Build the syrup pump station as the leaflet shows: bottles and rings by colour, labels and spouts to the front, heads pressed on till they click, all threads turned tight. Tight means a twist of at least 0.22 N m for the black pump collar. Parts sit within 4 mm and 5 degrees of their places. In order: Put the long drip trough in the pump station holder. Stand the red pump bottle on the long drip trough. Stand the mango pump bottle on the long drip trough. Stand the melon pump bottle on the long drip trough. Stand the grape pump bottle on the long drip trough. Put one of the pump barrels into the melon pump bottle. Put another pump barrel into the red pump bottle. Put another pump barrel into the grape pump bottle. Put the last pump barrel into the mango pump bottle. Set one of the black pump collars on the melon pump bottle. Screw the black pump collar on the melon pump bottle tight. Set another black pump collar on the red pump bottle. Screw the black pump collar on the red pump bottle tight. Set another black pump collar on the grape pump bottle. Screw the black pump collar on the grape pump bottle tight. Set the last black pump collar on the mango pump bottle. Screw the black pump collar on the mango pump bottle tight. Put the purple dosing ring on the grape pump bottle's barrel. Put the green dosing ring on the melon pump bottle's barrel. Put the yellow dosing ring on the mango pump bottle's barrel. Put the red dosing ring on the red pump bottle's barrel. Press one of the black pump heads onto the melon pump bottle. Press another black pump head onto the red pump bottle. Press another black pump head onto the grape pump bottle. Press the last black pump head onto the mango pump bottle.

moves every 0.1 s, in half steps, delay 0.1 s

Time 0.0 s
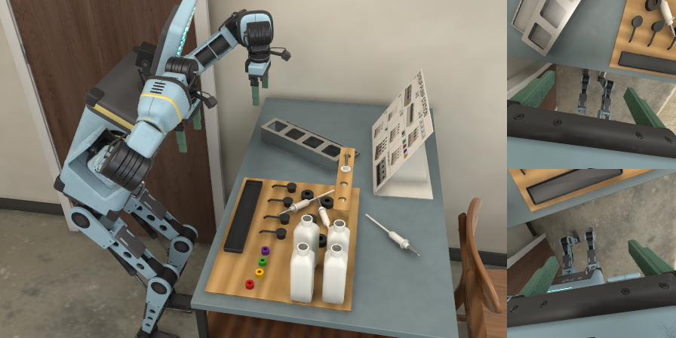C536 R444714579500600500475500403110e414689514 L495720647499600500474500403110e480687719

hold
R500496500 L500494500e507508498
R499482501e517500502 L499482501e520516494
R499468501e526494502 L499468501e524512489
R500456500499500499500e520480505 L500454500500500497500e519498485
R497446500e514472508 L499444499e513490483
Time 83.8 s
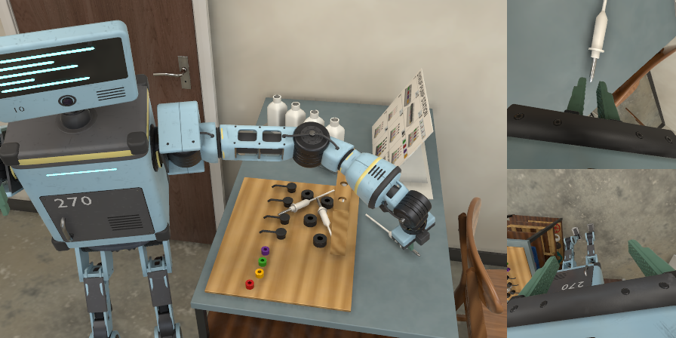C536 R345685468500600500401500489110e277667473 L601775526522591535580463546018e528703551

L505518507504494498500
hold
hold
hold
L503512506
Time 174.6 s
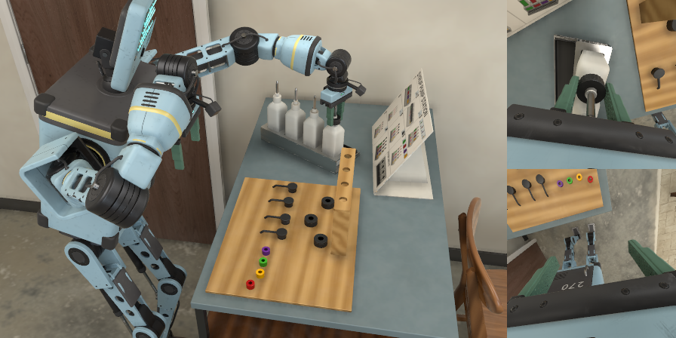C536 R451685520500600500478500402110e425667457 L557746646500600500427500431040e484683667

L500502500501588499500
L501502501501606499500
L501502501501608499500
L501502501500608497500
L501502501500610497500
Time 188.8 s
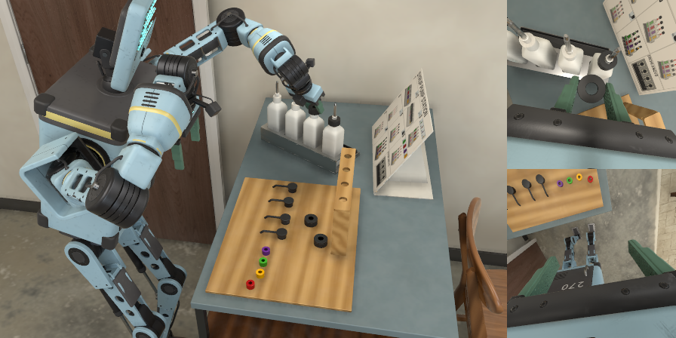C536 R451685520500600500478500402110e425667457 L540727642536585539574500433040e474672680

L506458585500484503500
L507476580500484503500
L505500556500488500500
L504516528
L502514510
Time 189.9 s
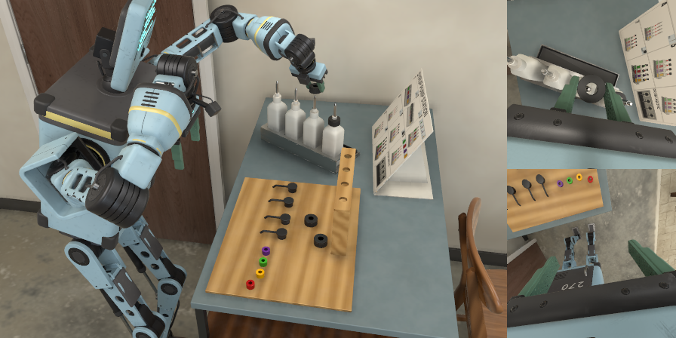C536 R451684520500600500478500402110e425667457 L542723661529585543583500444040e468673690

L499544499501500493500
L500552500502500486500
L500556500503500479500e495518514
L500544500502500480500
L500528500501500487500
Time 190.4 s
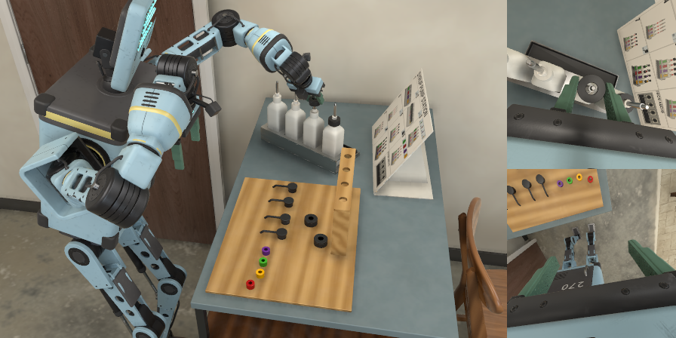C536 R451685520500600500478500402110e425667457 L542735661538581545582492444040e468678692

L497516500501500493500
L493512499
L496512499
L500514500
L507508501499500501500
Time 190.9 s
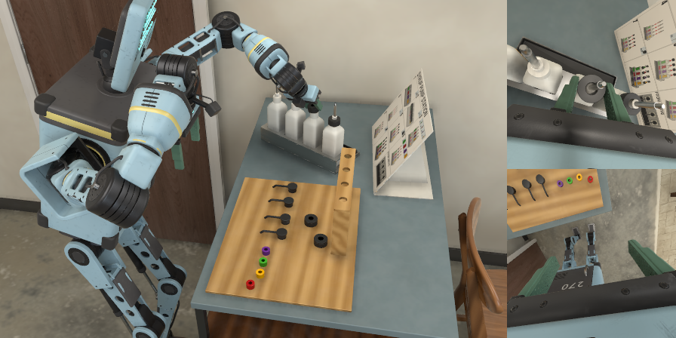C536 R451684520500600500478500402110e425667457 L541741661544578545582487444040e468680693

L513502501499500504500
L510502501498500511500
L506504500498500517500
L501504499498500520500
L499504499496500519500
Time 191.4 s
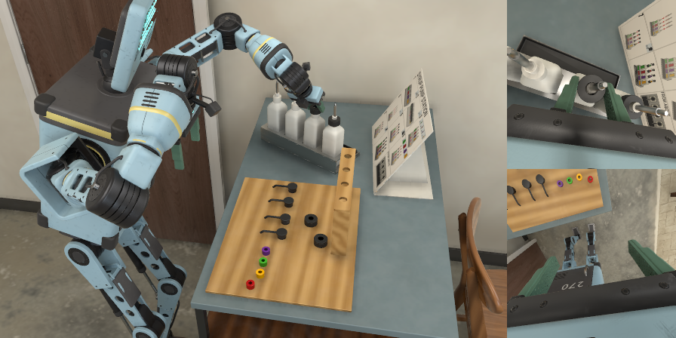C536 R451685520500600500478500402110e425667457 L543742661537582544582493444040e470680691

L497504500498500511500
hold
L500500500
hold
L500500500
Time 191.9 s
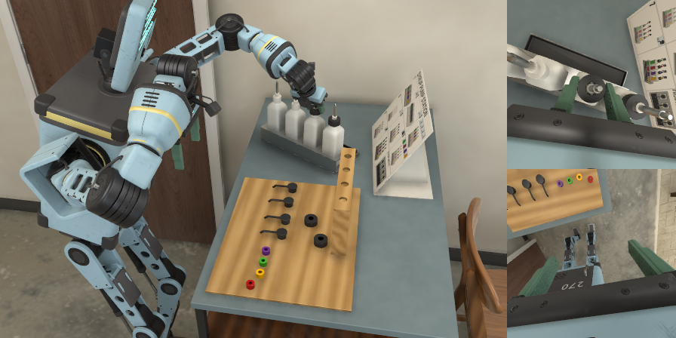C536 R451685520500600500478500402110e425667457 L543743661530585543583500444040e471680689

L497502500
L494504503
L496504502
L500504500500500500510
hold
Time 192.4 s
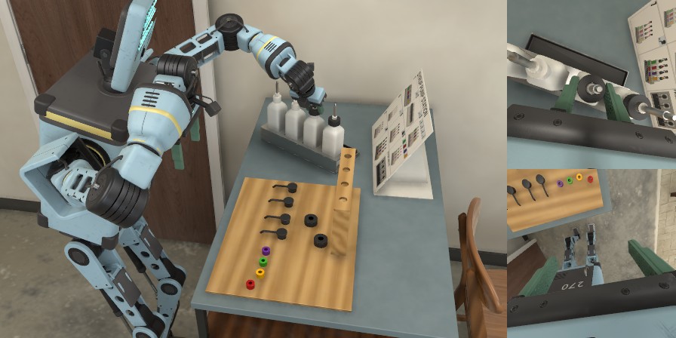C536 R451684520500600500478500402110e425667457 L542743661530585543583500444040e471680690

L500502500
hold
L500500500499500501500
L499500499492500506500
L499502499482500511500
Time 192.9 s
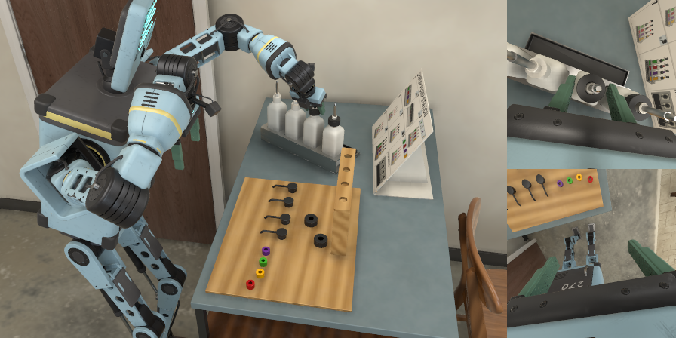C536 R451685520500600500478500402110e425667457 L542744661528586543583500444050e471680690

L500504500476500514500
L499504499474500517500
L497504497474500517500
L497502497474500517500
L499502499474502517500
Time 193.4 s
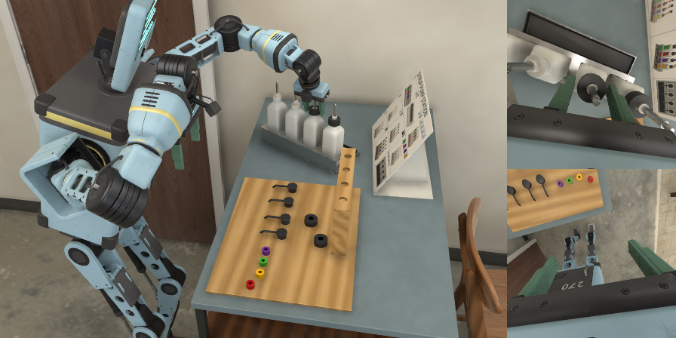C536 R451685520500600500478500402110e425667457 L542745661515596522583500444050e470682692

L499502499474500517500
L499500499477500516500
L499500499479500514500e504502496
L500500497488500508500
hold
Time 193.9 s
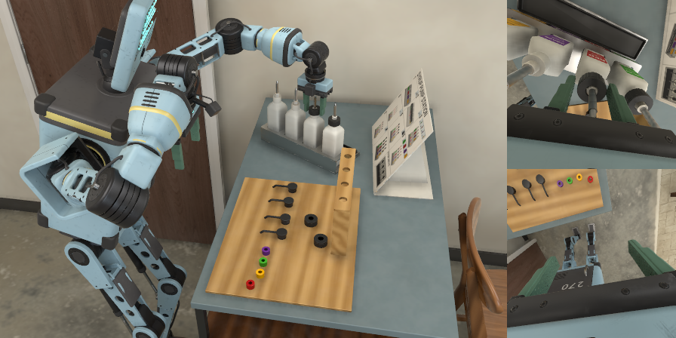C536 R451684520500600500478500402110e425667457 L541745660500600501583500444050e471685692

hold
L500500500500500500497
L500500500500500500497
L499500501500492500500
L500500500500454500500
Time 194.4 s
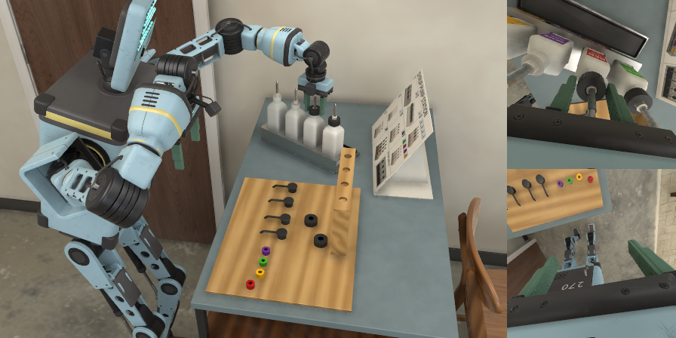C536 R451685520500600500478500402110e425667457 L541745660500600500583500445047e471685692

L500500500500414500500
L500500500500394500500
L500500500500392500500e500490497
L500500500500392500500
L500500500500392500500
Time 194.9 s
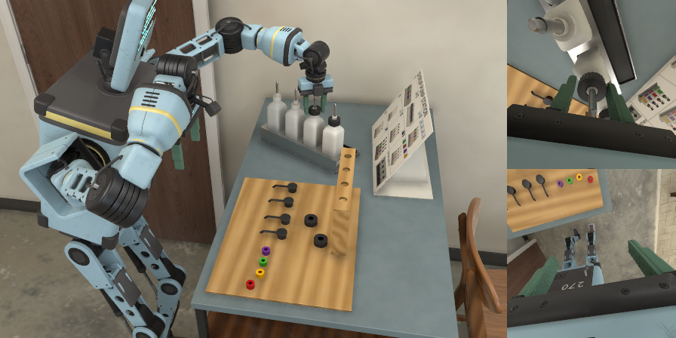C536 R451684520500600500478500402110e425667457 L541745660500600500596500526047e471684691

L500502500500390500500
L500500500500390500500e500490497
L500500500500392500500
L500500500500392500500
L500500500500390500500
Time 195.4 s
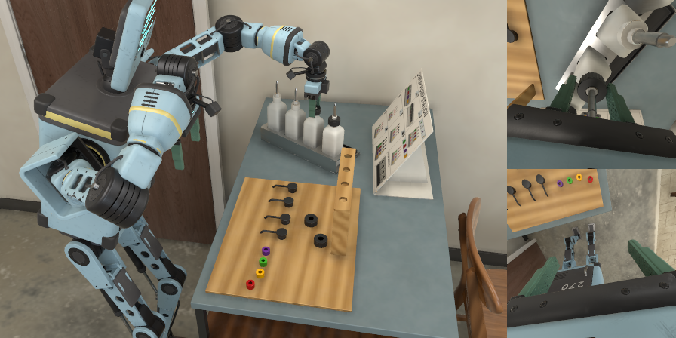C536 R451685520500600500478500402110e425667457 L541745660500600500526500597047e471682691

L500500500500390500500e501490496
L500500500500392500500
L500498500500392500500
L500500500500392500500
L501500499499390499500e500490497
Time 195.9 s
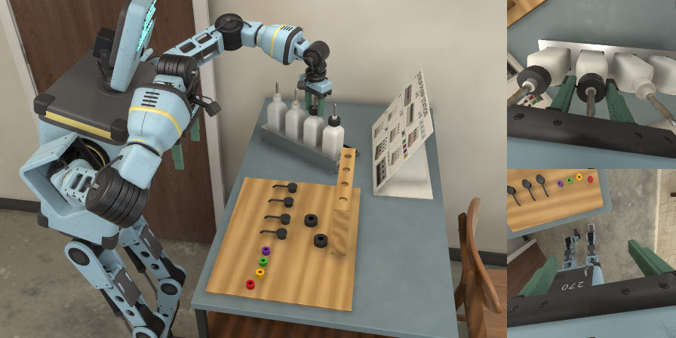C536 R451685520500600500478500402110e425667457 L541745660500600500429500571047e471680690

L500500500499390499500
L499500499499392501500
L499502499499392501500
L500500500500398500500e504488493
L500498500500438500500
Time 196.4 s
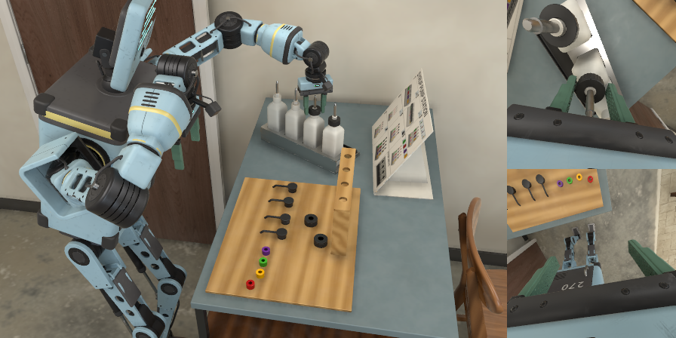C536 R451685520500600500478500402110e425667457 L541745660500600500403500475047e470678690

L500498500500480500500
hold
L500502500500500500484
hold
hold
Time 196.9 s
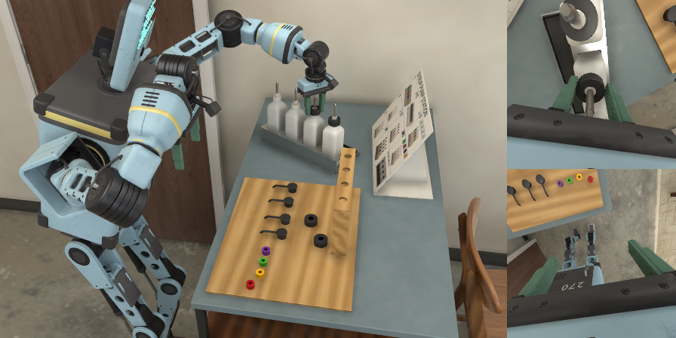C536 R451685520500600500478500402110e425667457 L541745660500600500409500458040e470677689

hold
L500500500500508500500
L500500500500546500500e502518507
L500500503500586500500
L501500501500604500500
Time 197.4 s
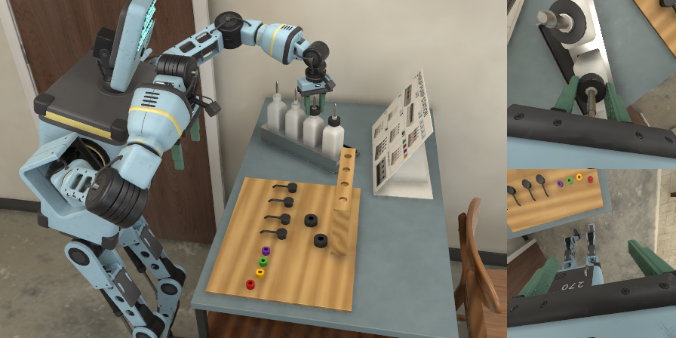C536 R451685520500600500478500402110e425667457 L541745660500600500402500481040e470679690

L501500501501608499500
L500500500501606499500
L500500500501606499500
L503500500500608497500e499500501
L503500500499608499500
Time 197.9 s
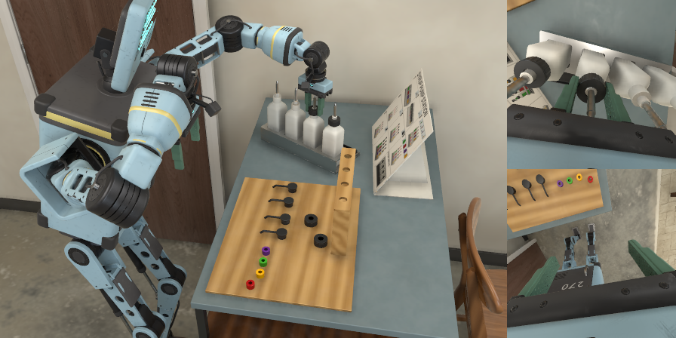C536 R451685520500600500478500402110e425667457 L541745660499600500432499574040e471682691

L501500499500608500500
L501500499499608499500
L500500500499608499500
L500500500499608499500
L500500500499606499500e499498501
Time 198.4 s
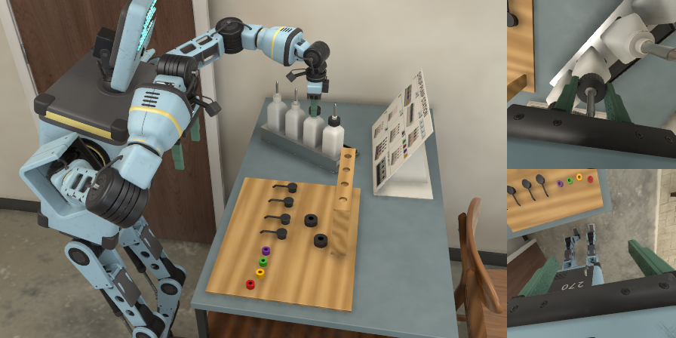C536 R451685520500600500478500402110e425667457 L541745660499600500528500596040e471684691

L501500499500608500500
L501500499500608500500
L500500500499608499500
L500500500499606499500
L500500500500608500500
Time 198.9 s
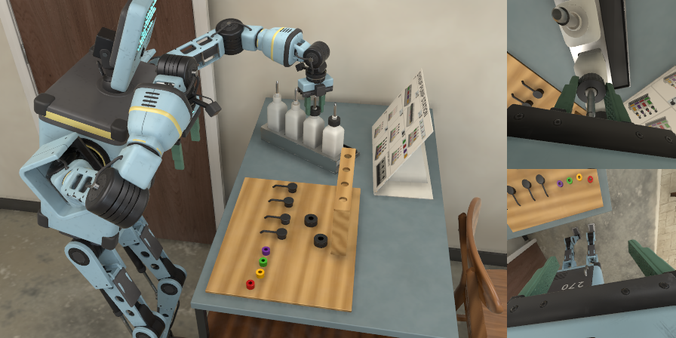C536 R451685520500600500478500402110e425667457 L541745660500600500597500526040e471685692

L500500500500608500500e499502501
L500500500499606499500
L500500500499606499500
L501500499500608500500
L501500499500608500500e501500499
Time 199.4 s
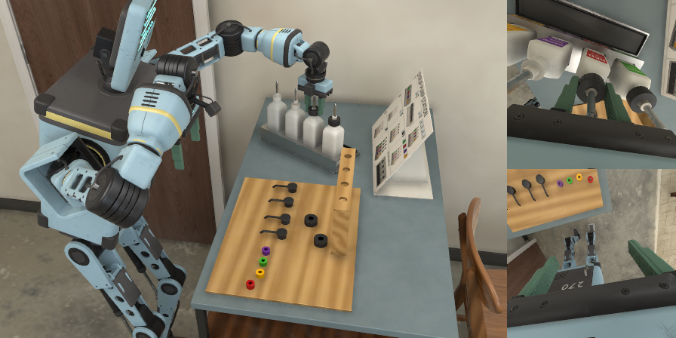C536 R451685520500600500478500402110e425667457 L541745660500600500572500431040e471687692

L501500499499608499500
L500500500499608499500
L500500500499600499500
L501500499500562500500
hold
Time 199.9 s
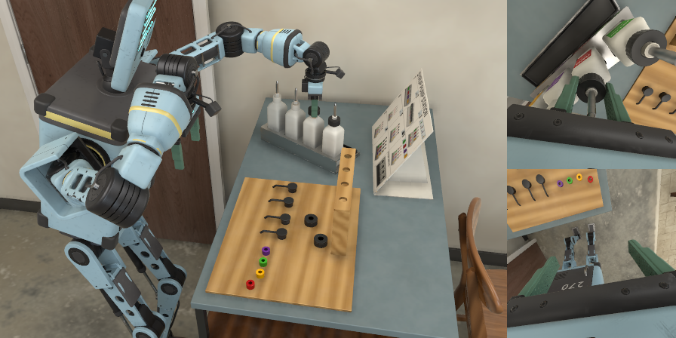C536 R451684520500600500478500402110e425667457 L541746660500600500485500401040e471688692

hold
L500500500499500499500
hold
L500500500499500499510
L500500500499500499508
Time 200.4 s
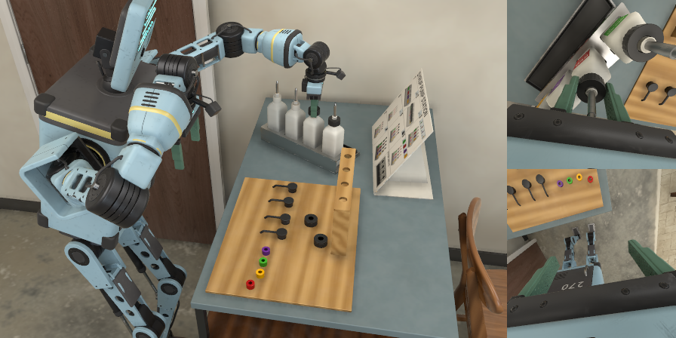C536 R451685520500600500478500402110e425667457 L541746660500600500481500402040e471688692

hold
L500500500500500500500
L500500500500492500500
L500500500500454500500e499490499
L500500500500414500500
